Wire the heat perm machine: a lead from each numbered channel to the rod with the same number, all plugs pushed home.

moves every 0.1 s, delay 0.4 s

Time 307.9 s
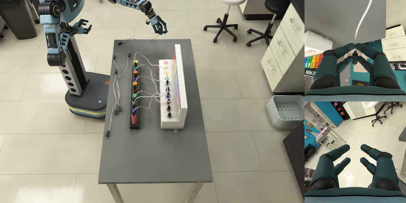C554 R373795640549531581562553442024t519480631i519520631m481520631r481480631e350766519 L517794618558575468549500587000t519507629i519491629m481487631r481512631e422759679

L497498490 B499509499
L496498490 B500509499
L497499490 B500508499
L498500492500499500500 B500507499
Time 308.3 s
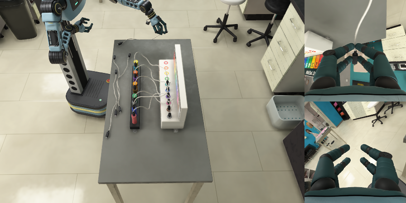C554 R374795645549531581562554442024t519480631i519520631m481520631r481480631e351766524 L517794617558575468549500587000t519507629i519491629m481487631r481512631e424759681

L498500493 B500506500
L497499494 B500505500
L497499494 B500504500
B500504499
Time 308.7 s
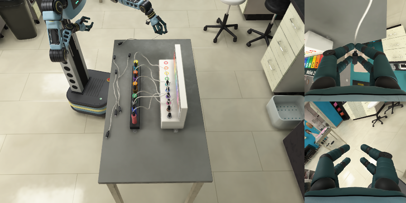C554 R375795648549531581561554442024t519480631i519520631m481520631r481480631e351766528 L517794617558575467549500587000t519507629i519491629m481487631r481512631e425759682

L498499497
L499499498 B500502500
hold
hold
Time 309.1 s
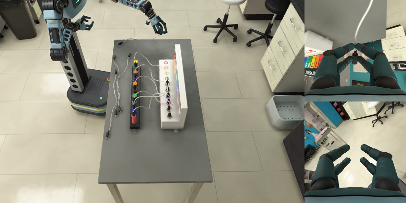C554 R375795650549531581561553442024t519480631i519520631m481520631r481480631e351766530 L517794617558575468548500588000t519507629i519491629m481487631r481512631e425759683

hold
R506502496502498501500t500498500i500502500m500502500r500498500
R515505491504496502500
R527509485505493504500t500498500
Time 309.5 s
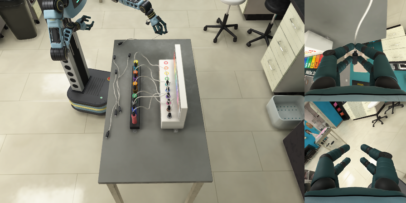C554 R376795651549531581561554442024t519480631i519520631m481520631r481480631e351766531 L517794617558575468548500587000t519507629i519491629m481487631r481512631e426759683

R536512479506491505500
R545515473504487506500 L499499500
R549517468501484506500
R549517464496481505500
R546514463492480503500
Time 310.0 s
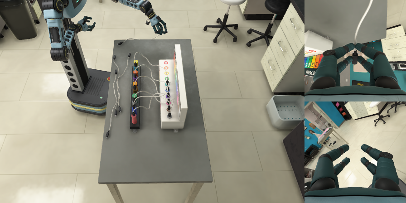C554 R380797649546529584562557446027t519479631i519521631m481522631r481478631e354764528 L517794617558575468548500587000t519507629i519491629m481487631r481512631e426759683

R541509464489479501500
R538504467488479499500
R535502471486480498500 L498499501
R534500475484482498500
